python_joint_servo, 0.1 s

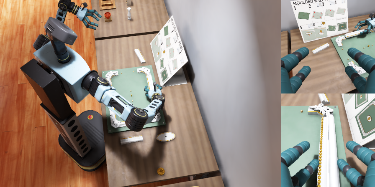R joints 52 100 -90 112 165 -28 -16, 409 -340 67, 53 62 -57, 76 -65 0, 59, tips 19 -38 131, 19 38 131, -19 23 132, -19 -24 132. L joints 32 35 7 132 -94 96 -96, 426 153 348, 43 -73 -53, -86 -50 0, 63, tips 19 40 131, 19 -39 131, -19 -39 131, -19 39 131. Torso joints 682. Base. Camera -342 -865 1486, 40 34 -85, 65 -76 1
right.servo_j([0.902, 1.751, -1.573, 1.955, 2.883, -0.489, -0.272])
right.gripper.move(0.059)
right.move_thumb(0.019, -0.038, 0.131)
right.move_index(0.019, 0.038, 0.131)
right.move_middle(-0.019, 0.023, 0.132)
right.move_ring(-0.019, -0.024, 0.132)
left.servo_j([0.552, 0.613, 0.123, 2.309, -1.645, 1.683, -1.682])
left.gripper.move(0.063)
left.move_thumb(0.019, 0.040, 0.131)
left.move_index(0.019, -0.039, 0.131)
left.move_middle(-0.019, -0.039, 0.131)
left.move_ring(-0.019, 0.039, 0.131)
torso.move(0.682)
base.move(0.000, 0.000, 0.000)

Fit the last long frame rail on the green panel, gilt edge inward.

right.servo_j([0.933, 1.734, -1.616, 1.941, 2.889, -0.483, -0.290])
right.move_index(0.019, 0.037, 0.131)
right.move_middle(-0.019, 0.004, 0.126)
right.move_ring(-0.019, -0.005, 0.126)
left.move_middle(-0.019, -0.040, 0.131)
left.move_ring(-0.019, 0.040, 0.131)
